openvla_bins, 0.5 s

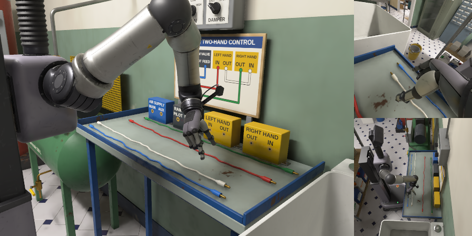R 84 86 770, 48 87 11, -48 36 -80, 49, tips 13 -4 104, 13 79 107, 5 36 63, -8 34 55. Base. Camera 386, 1 -96 -27

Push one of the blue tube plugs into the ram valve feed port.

137 153 113 136 144 130 154 128 128 128 128 128 128 128 128 128 128 128 128 128 128 128
